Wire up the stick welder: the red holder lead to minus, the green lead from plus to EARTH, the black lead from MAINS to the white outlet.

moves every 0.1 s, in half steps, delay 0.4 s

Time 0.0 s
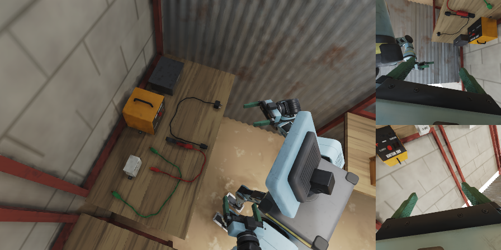C564 R584714366402508480517472405110e659781395 L561708270507550586404479520110e514739198

hold
B504501505
B515502517
B530504533
B543507548
B552509560
B557510565
B558511566
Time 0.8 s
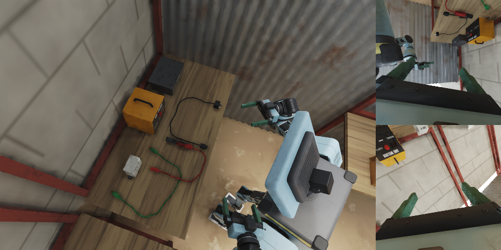C564 R579714366403507477520472406110e655781397 L560708269504550586404479517110e513739196

B555511564
B548509555
B538506543
B524504528
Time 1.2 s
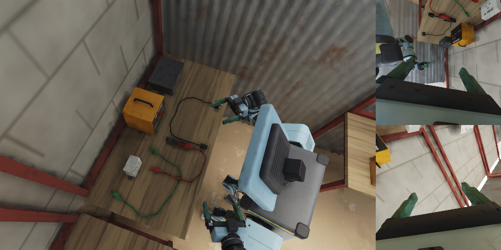C564 R542714366409508460537472411110e615781409 L540708267489551586402479499110e509739187

B509501512
hold
hold
hold
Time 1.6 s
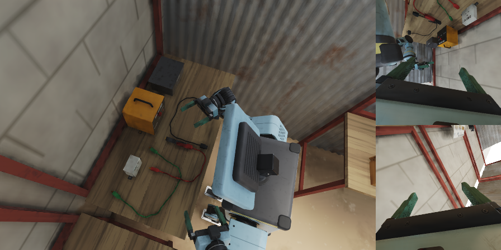C564 R510715360416508446550472418110e573781414 L523709262476551583403480484110e507739178

hold
hold
hold
hold
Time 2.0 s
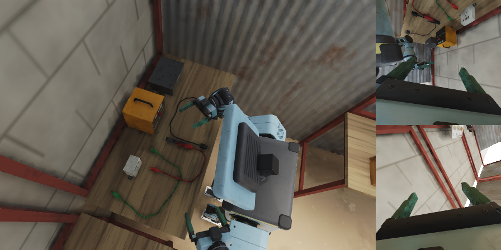C564 R511714359417508445551472418110e569781414 L525708261475550583404479483110e507739176

hold
hold
R489532485512492503495
R478564469526484505491
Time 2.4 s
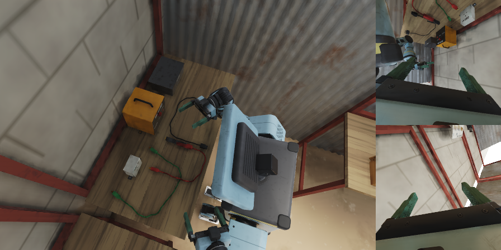C564 R510714359417508445551472418110e569781414 L524708262475550583404479483110e507739176

R476574465536478508500
R480570465545474510496
R482566469549472509500
R483562473549472509497
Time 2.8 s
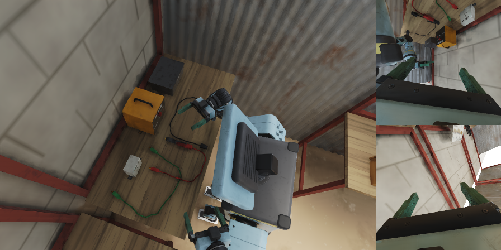C564 R508719357419510443554478419101e570783413 L524708262475551583404479483110e507739176

R485560475549472511500
R485560475549472511496e484488501
R485560477549472509500e478486497
R483560477549472509497
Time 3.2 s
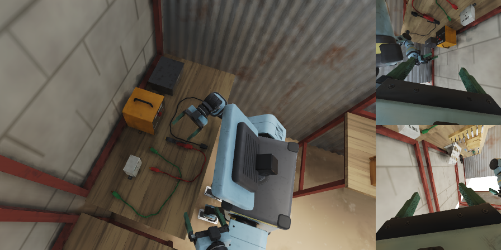C564 R504732351428523434568504427097e572786413 L524708262475551583404479483110e507739176

R483558477549472509500
R483560479549472509496
R483558481549472509500
R483558481549472509497
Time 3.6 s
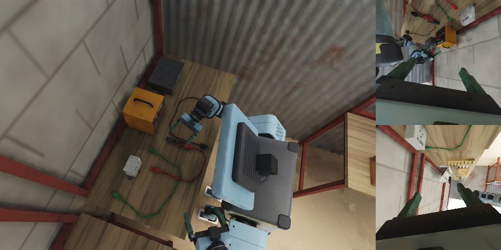C564 R501747344442545432581536454087e569783413 L524708262475551583404479483110e507739176

R483558481549472511500
R483558481547472512496
R483558481547472510500
R481558483549472509497
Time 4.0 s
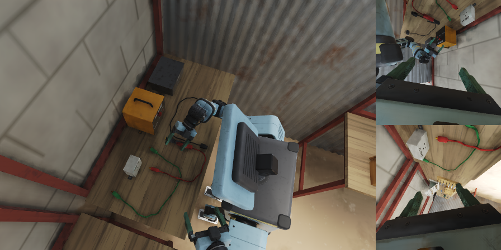C564 R497760340452564441584553488080e563778412 L524708262475551583404479483110e507739176

R479556483549472509500
R479554483549472509496
R481554483549472511500
R481554483547472512497
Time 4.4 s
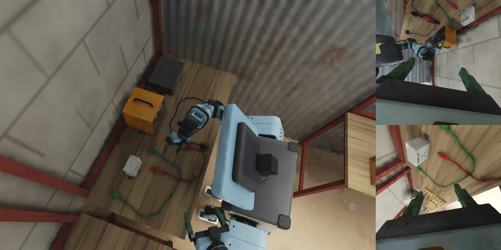C564 R493773336457579457578557527073e556774410 L524708262475551583404479483110e507739176

R479554483547472510500
R479552483549472509496e468492462
R477554481549472511500
R475560477547472512495
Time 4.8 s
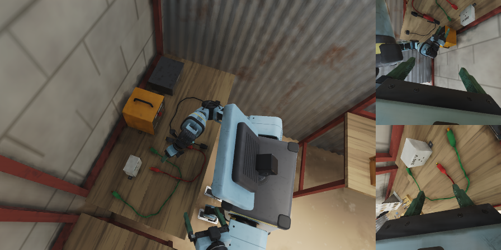C564 R489785332458588478564546562066e549770404 L524708262475551583404479483110e507739176

R469572474545474512500
R465580474541476510500
R469566484528484507500
R476544493516490503500
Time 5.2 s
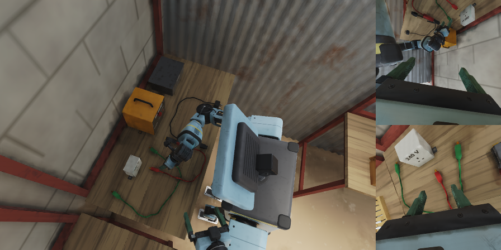C564 R484798328453588501545523586057e542767397 L524708262475551583404479483110e507739176

R486524497
R494514498500500500503
hold
R498502500500500500495
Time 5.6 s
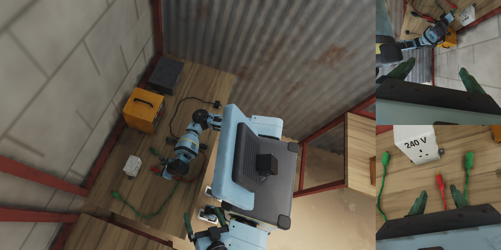C564 R477812324447583516530501595057e537768387 L524709261475551583404479483110e507739176

hold
R500500500
hold
hold
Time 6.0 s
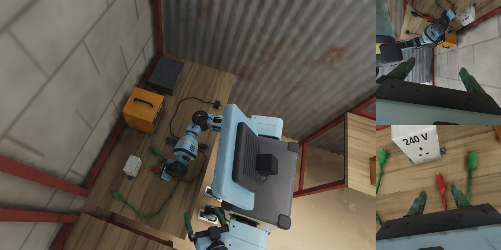C564 R476815324447583516529500596060e536768385 L524708262475550583404479483110e507739176

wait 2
R490524509500498500490
R483544517500496500487
R479550519500496500500
R477542513
R478536509e508518496
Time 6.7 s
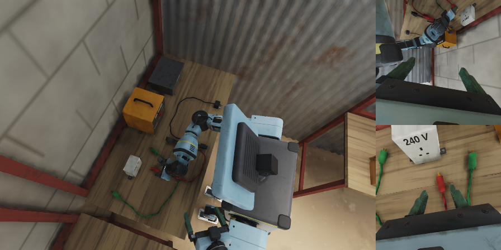C564 R476815324447583516529500596055e536768385 L524708262475550583404479483110e507739176

R482530505
R488520503
R494506502500498500503
R500500500
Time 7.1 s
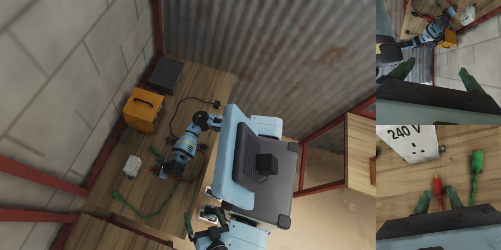C564 R471825327446583515527500596042e538771386 L524708262475551583404479483110e507739176

R502498500498500500460
R500500500500500500460
R500500500500500500460
hold
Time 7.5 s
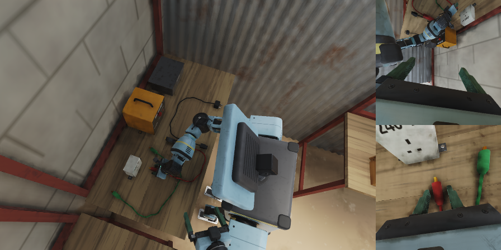C564 R469829328446583515527500596042e538773385 L524708262475550583404479483110e507739176

R500500500
hold
R500500500500500500469
hold
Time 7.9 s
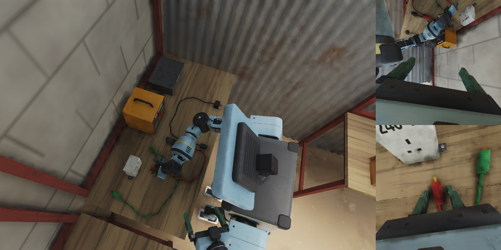C564 R469829328446583515526500597045e538773385 L524708262475550583404479483110e507739176

hold
hold
R504472508
R509442518
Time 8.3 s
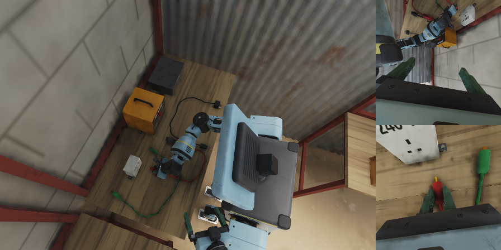C564 R469829328446583514526500596022e538773385 L524708262475550583404479483110e507739176

R516424535500502500500
R527424551
R533426564500502500500
R534430570500502500500
R536436574500504500500e538472566
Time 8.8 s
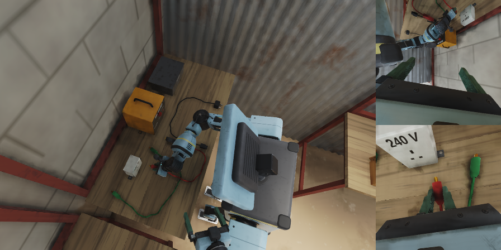C564 R470821330446583514526500597022e538770388 L524708261475550583404479483110e507739176

R536444580
R535462588502504498500
R531478596502504498500
R527500599
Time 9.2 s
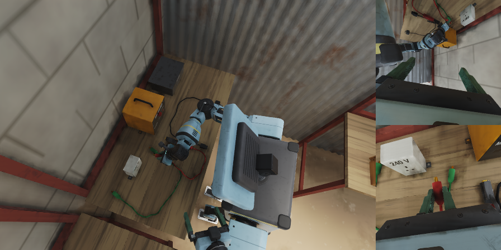C564 R477805344446583515528501596022e543762402 L524708262475550583404479483110e507739176

R523518597500502500500
R521534593500504500500
R517544591
R515550589500502500500
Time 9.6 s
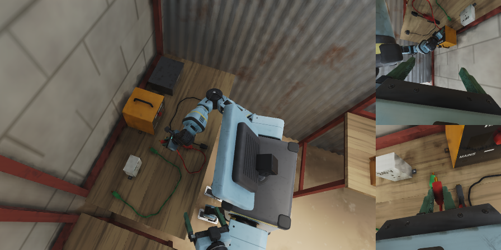C564 R484798364447583517530500595022e555757416 L524708262475550583404479483110e507739176

R513554587500502500500
R508556582
R502556572
R495546550
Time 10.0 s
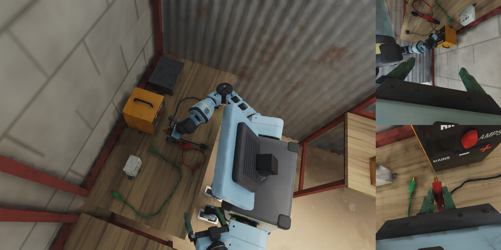C564 R488806384447583518532500595022e571757427 L524708262475550583404479483110e507739176

R491532526
R493518510
R494510504
R498506502
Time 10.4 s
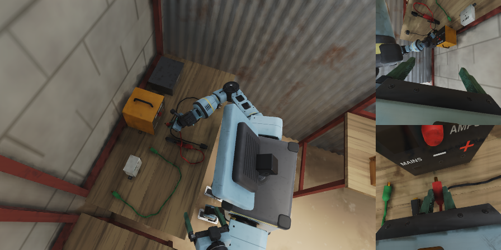C564 R490818401447583518533500594022e582759431 L524708262475550583404479483110e507739176

hold
hold
hold
hold
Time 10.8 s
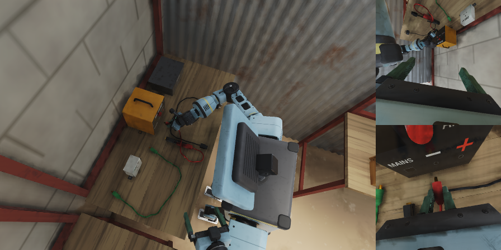C564 R488821403447583518533500594022e582760431 L524708261475550583404479483110e507739176

R489486511
R477476521
R475482519
R481496513502498500500
R486502507
R488502505
